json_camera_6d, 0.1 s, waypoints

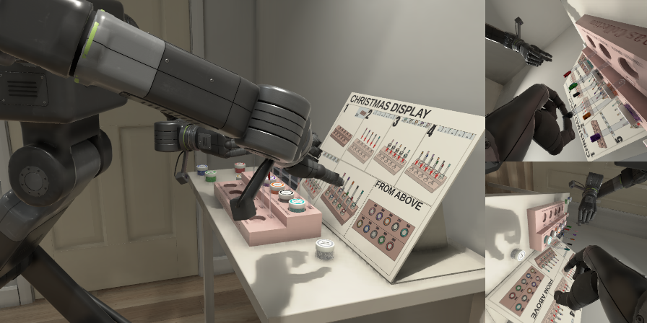R 127 22 640, 77 37 52, -47 -23 85, 25, tips 15 19 125, 15 75 126, 6 43 74, -10 40 66, -21 39 59. L 36 -38 926, 97 -7 22, -23 -21 95, 1, tips 18 -35 106, 19 -56 107, 6 -46 63, -10 -43 56, -22 -42 51. Base. Camera 367, 0 -96 -26
{"right": {"position": [0.127, 0.022, 0.640], "rotation": [-0.439, 0.899, -0.001, -0.468, -0.228, 0.853], "gripper": 0.025, "thumb": [0.015, 0.019, 0.125], "index": [0.015, 0.075, 0.126], "middle": [0.006, 0.043, 0.074], "ring": [-0.010, 0.040, 0.066], "little": [-0.021, 0.039, 0.059]}, "left": {"position": [0.036, -0.038, 0.926], "rotation": [0.021, 0.975, 0.219, -0.228, -0.209, 0.951], "gripper": 0.001, "thumb": [0.018, -0.035, 0.106], "index": [0.019, -0.056, 0.107], "middle": [0.006, -0.046, 0.063], "ring": [-0.010, -0.043, 0.056], "little": [-0.022, -0.042, 0.051]}, "base": [0.000, 0.000, 0.000]}

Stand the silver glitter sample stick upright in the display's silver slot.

{"right": {"position": [0.127, 0.022, 0.640], "rotation": [-0.448, 0.894, -0.003, -0.469, -0.232, 0.852], "gripper": 0.026, "thumb": [0.014, 0.019, 0.125], "index": [0.015, 0.075, 0.126], "middle": [0.007, 0.043, 0.074], "ring": [-0.010, 0.040, 0.066], "little": [-0.021, 0.039, 0.059]}, "left": {"position": [0.039, -0.036, 0.929], "rotation": [0.021, 0.975, 0.219, -0.228, -0.209, 0.951], "gripper": 0.000, "thumb": [0.019, -0.041, 0.104], "index": [0.020, -0.051, 0.105], "middle": [0.006, -0.045, 0.064], "ring": [-0.010, -0.042, 0.056], "little": [-0.021, -0.040, 0.052]}, "base": [0.000, 0.000, 0.000]}
